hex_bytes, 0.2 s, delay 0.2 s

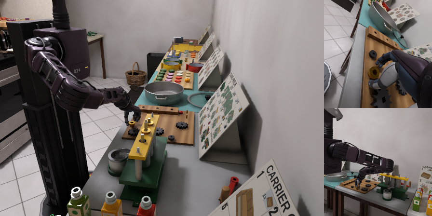R -137 548 985, 0 100 0, 61 0 79, 46, tips 12 10 104, 20 69 105, 6 68 105, -8 33 56, -18 32 50. Base. Camera 1408, 1 43 90, 100 -2 0

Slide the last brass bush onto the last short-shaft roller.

7FD80080A800800800BB380081E8018007D28008007F0801800800800800800800800800800
